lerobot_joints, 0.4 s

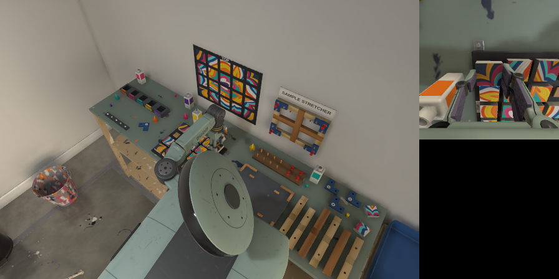R joints -84 99 82 92 81 97 88, 658 321 53, 0 0 -100, -99 13 0, 49. Torso joints 607. Base. Camera -84 -145 1162, 52 36 -77, 53 -85 -4
{"j1.pos": -83.5, "j2.pos": 99.0, "j3.pos": 82.2, "j4.pos": 92.3, "j5.pos": 80.5, "j6.pos": 97.2, "j7.pos": 87.7, "grip.pos": 41, "t1.pos": 607.3, "forward.pos": 0.0, "left.pos": 0.0, "turn_left.pos": 0.0}

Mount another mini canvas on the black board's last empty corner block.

{"j1.pos": -83.8, "j2.pos": 98.2, "j3.pos": 82.9, "j4.pos": 93.1, "j5.pos": 81.3, "j6.pos": 96.4, "j7.pos": 87.8, "grip.pos": 35, "t1.pos": 607.3, "forward.pos": 0.0, "left.pos": 0.2, "turn_left.pos": 0.0}
